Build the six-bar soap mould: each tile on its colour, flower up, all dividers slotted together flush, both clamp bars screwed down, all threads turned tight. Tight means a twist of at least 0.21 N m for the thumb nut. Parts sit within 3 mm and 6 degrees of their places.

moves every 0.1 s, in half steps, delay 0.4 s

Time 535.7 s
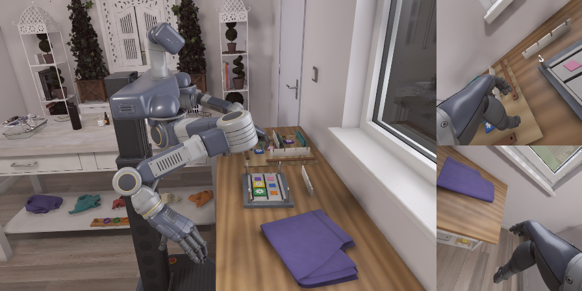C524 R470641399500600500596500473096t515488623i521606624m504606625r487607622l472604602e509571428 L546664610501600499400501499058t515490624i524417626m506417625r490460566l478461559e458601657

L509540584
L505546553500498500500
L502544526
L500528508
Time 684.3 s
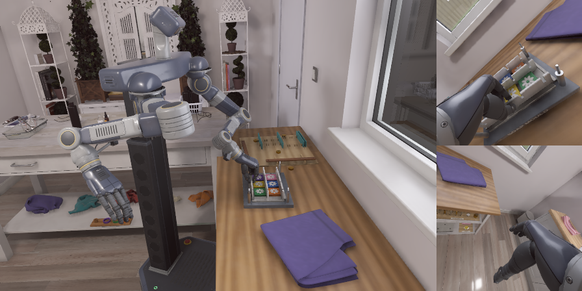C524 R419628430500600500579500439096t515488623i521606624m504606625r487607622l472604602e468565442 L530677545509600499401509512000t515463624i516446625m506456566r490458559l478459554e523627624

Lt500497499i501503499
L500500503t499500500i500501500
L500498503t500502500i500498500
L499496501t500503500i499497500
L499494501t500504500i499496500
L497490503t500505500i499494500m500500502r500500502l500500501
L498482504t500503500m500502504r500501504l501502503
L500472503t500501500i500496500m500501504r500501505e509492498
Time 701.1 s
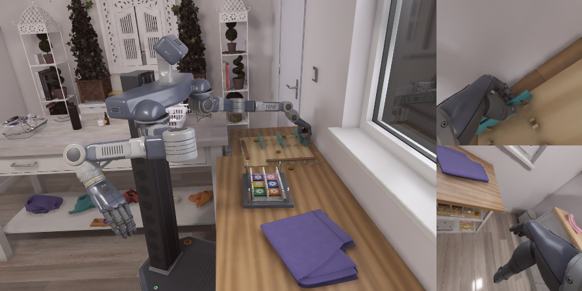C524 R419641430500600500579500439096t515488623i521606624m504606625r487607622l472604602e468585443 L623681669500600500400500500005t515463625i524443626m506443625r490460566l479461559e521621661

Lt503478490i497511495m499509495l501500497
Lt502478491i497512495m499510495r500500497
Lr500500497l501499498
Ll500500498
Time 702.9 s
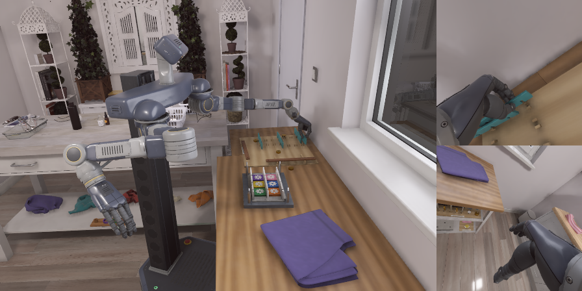C524 R419641430500600500580500439096t515488623i521606624m504606625r487607622l472604602e468584443 L623676669500600500400500500001t514461624i523445626m506445625r490459557l478459551e520617662

L473470482500508500500
L445468461500520500500
L419474441500530500500e433504542
L404482430500536500500e423506540
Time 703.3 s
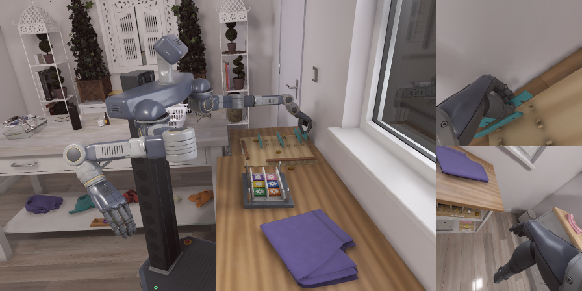C524 R419641430500600500579500439096t515488623i521606624m504606625r487607622l472604602e468584443 L623669668500600500400500501001t514461624i523445626m506445625r490457556l478458550e519614664

L400488426499540501500e425514530
L400494423499540501500e431516522
L400494423499540501500e437516517
L397494423499540501500e441512513
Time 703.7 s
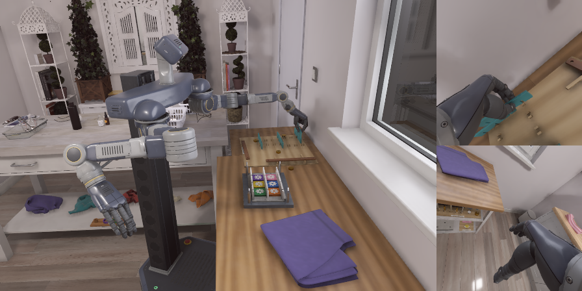C524 R419641430500600500579500439096t515488623i521606624m504606625r487607622l472604602e468585443 L612663661500600500401500514001t514461624i523445626m506445625r490457555l478458550e509614671

L397494423499540501500e443514509
L399494422497540503500e455514504
L403492420497540503500e462510502
L408492414499540501500e472506501
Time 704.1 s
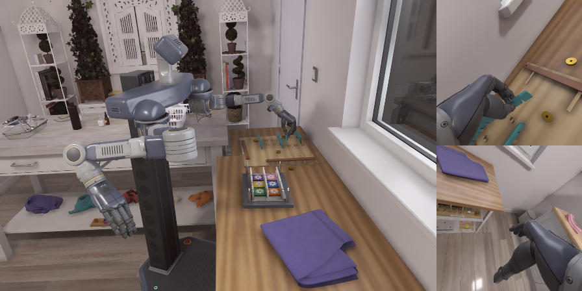C524 R419641430500600500579500439096t515488623i521606624m504606625r487607622l472604602e469585443 L591661644501600500410501543001t514461624i523445626m506445625r490457555l478458550e493617676

L412494409499540501500e483508499
L418494404499538501500e500508497
L427492399499538501500e521504497
R499500501 L436490394499540501500e547498495
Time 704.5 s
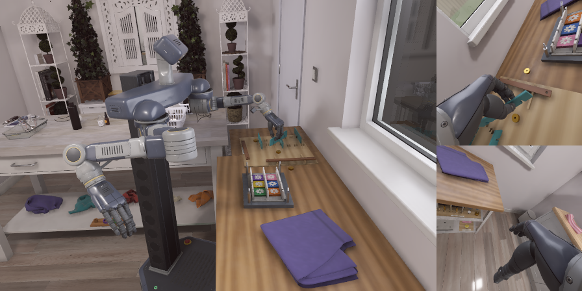C524 R419641430500600500579500439096t515488623i521606624m504606625r487607622l472604602e469585443 L569660627500600500426500567001t514461624i523445626m506445625r490457555l478458550e482620678

L446490390499540501500e570496491
L456490386499538501500e593494480
L465490381499538501500e614496464
L472490380499538499500e623494448
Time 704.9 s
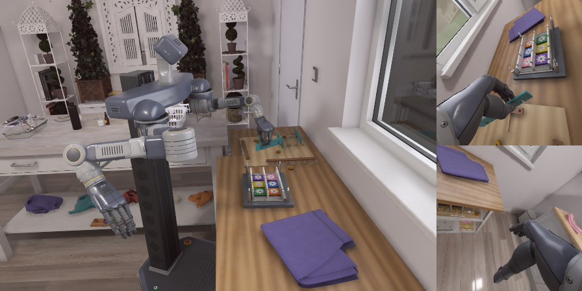C524 R419641430500600500579500439096t515488623i521606624m504606625r487607622l472604602e469585443 L551658606500600500449500586001t514461624i523445626m506445625r490457555l478458550e481621677

L474494383499538499500e621494434
L478506393499536501500e607500424
L480518410499530501500e581508429
L484532441497518500500e543514453
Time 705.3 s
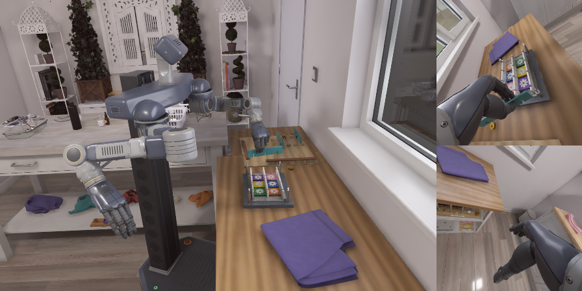C524 R419641430500600500580500439096t515488623i521606624m504606625r487607622l472604602e469585443 L541656580499600500477500597001t514461624i523445626m506445625r490457555l478458550e501620673

L492536470499508499500e517520474
L496526490499502499500e502518490
L497512500
hold
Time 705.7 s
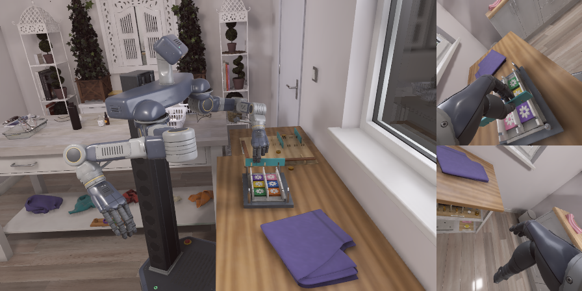C524 R419641430500600500579500439096t515488623i521606624m504606625r487607622l472604602e469585443 L536658557498600500504500600001t514461624i523445626m506445625r490457555l478458550e525619657

hold
hold
hold
hold
